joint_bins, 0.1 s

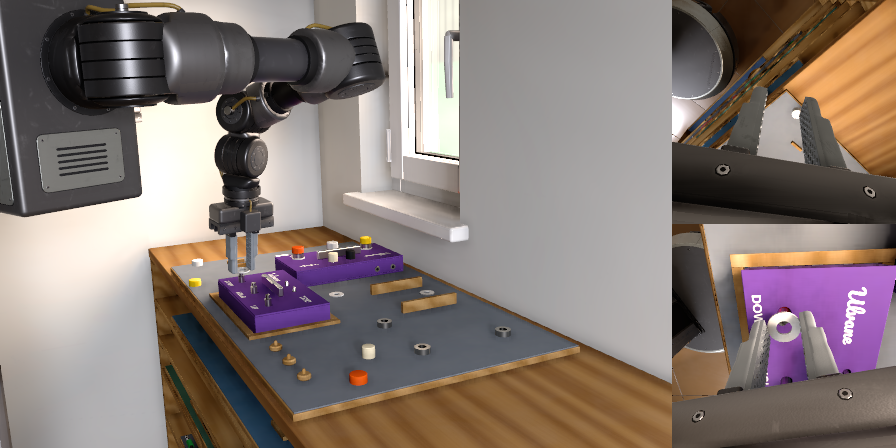R joints 91 10 -110 113 -65 -10 -64, 420 -45 82, 3 12 -99, 97 -26 -1, 27. L joints 129 51 -127 119 -74 18 70, 450 374 264, 0 0 -100, 99 14 0, 30. Torso joints 764. Base. Camera -427 -1005 420, 74 64 -21, 64 -76 -4

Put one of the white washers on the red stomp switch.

127 128 127 127 129 127 127 1 128 128 128 128 128 128 129 69 128 128 128 128
